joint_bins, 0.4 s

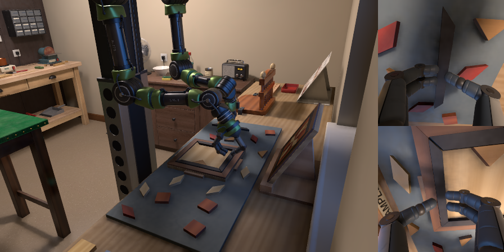R joints -11 -3 97 -8 -54 -167, 509 -149 52, 0 0 -100, -100 -1 0, 15, tips 0 -16 129, 12 16 131, -12 16 131. L joints -25 -3 95 -37 -107 -71, 405 143 38, 0 0 -100, -1 100 0, 10, tips 0 14 129, 12 -12 131, -12 -12 130. Torso joints 786. Base. Camera 841 -1023 581, -46 80 -39, 87 48 -5

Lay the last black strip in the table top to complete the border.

155 133 124 95 117 182 90 128 116 128 128 140 127 128 140 127 85 126 141 121 138 97 0 128 127 127 128 128 128 128 128 128 128 128 128 128
